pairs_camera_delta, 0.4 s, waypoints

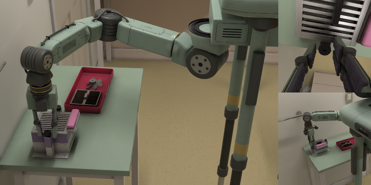R -284 114 1389, 0 84 54, 100 -5 8, 31. Base. Camera 1690, 0 -84 -54

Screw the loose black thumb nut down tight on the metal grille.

position x=+0 y=+0 z=-1 rotation rx=-0.2 ry=-47.3 rz=-30.6 | base forward=+0 left=+0 turn_left=+0.0
